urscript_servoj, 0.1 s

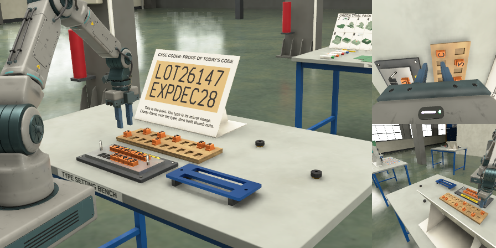R joints -22 41 -15 91 12 50 104, 610 116 72, 0 -1 -100, 98 -20 0, 33. Torso joints 539. Base. Camera -609 -857 535, 82 49 -29, 50 -86 -5
servoj([-0.3913, 0.7131, -0.2627, 1.5875, 0.2125, 0.8718, 1.8223])
rq_move(179)
set_torso([0.539])
set_base([0.000, 0.000, 0.0000])

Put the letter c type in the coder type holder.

servoj([-0.3759, 0.7785, -0.2344, 1.4927, 0.2016, 0.8907, 1.8506])
